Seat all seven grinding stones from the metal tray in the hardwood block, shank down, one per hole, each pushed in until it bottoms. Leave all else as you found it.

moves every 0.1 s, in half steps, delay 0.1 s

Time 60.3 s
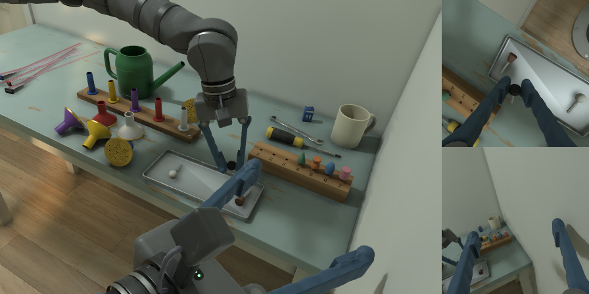C539 R526566310574511566566504425124e447559189 L515623387524596483403525505018e427547435

L553482529444454476500
L555484530445454478500
L556484531445452478500
L555484530447450479500
L555484530449450480500
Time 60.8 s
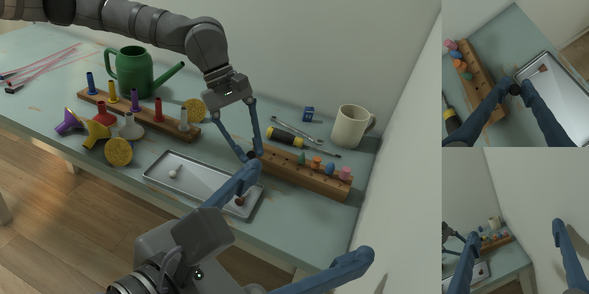C539 R526566310574511566566504425124e447559189 L527619392549576459415532458018e415563443

L555484530450448481500
L556486528452446482500e468570490
L554486527453444483500
L550488526456442483500
L548488525459440482500
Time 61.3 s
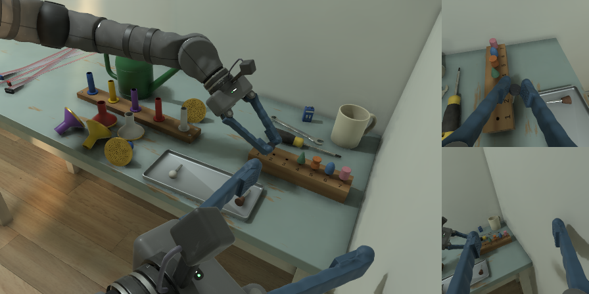C539 R526566310574511566566504425124e447559189 L537616398571557459439521424018e410574442

L545490523463440483500
L543492519468442483500
L538496519475446483500
L533502515481454485500
L526508515488462489500
